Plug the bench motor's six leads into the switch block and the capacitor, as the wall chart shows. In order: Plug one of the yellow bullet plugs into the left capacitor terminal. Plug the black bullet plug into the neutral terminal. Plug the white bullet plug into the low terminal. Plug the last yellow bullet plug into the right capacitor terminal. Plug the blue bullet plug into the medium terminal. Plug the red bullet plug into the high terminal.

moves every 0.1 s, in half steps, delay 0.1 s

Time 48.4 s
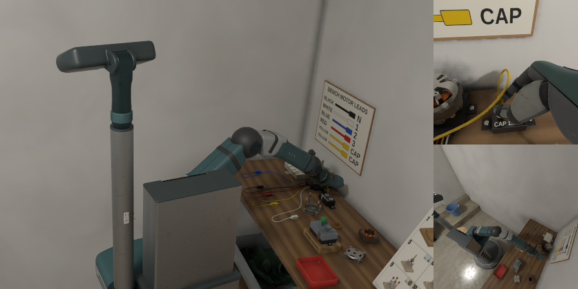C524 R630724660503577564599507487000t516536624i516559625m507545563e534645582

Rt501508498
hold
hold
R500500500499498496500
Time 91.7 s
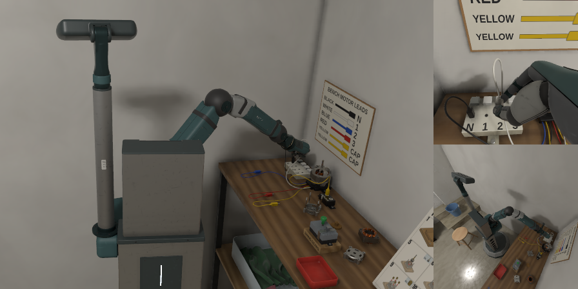C524 R606715717504576564600502492001t516536623i516559625m507545563e513634636

R514542538501498502500t500509498i502490497
R507534523500498500500t500507498i501492497
R503526511t500506498i501493498
R501514504
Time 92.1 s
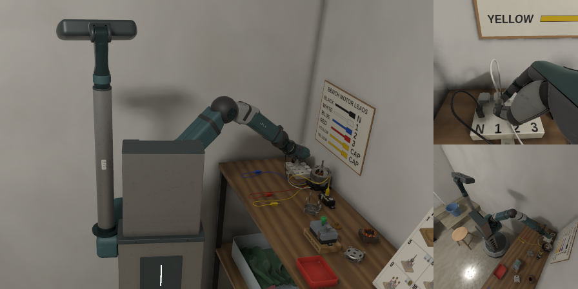C524 R608723722502576565600502494001t516536623i516558625m507545563e517641641

hold
Ri501492498
hold
hold
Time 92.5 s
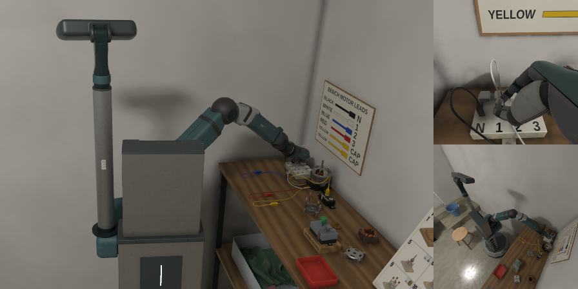C524 R608724723503576565600502494001t516536623i516558625m507545563e517641641

R501500502501500502500
R499500502499500502500
R498504501499500502500
R500508500
